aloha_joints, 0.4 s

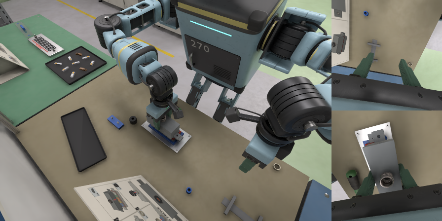R joints 110 10 -94 94 88 -86 -5, 444 24 944, 1 0 -100, 100 0 1, 51. L joints 128 62 -93 110 101 -98 -43, 450 329 1072, 0 0 -100, -100 1 0, 60. Torso joints 448. Base. Camera 731 288 1504, -47 -41 -78, -65 76 -1
[2.229, 1.090, -1.627, 1.913, 1.759, -1.711, -0.746, 0.54, 1.924, 0.168, -1.637, 1.642, 1.531, -1.502, -0.092, 0.46, 0.448, 0.000, 0.000, 0.000]

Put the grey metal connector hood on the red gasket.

[2.224, 1.090, -1.630, 1.913, 1.757, -1.708, -0.747, 0.54, 1.904, 0.175, -1.668, 1.700, 1.508, -1.474, -0.037, 0.37, 0.449, 0.000, 0.000, 0.000]
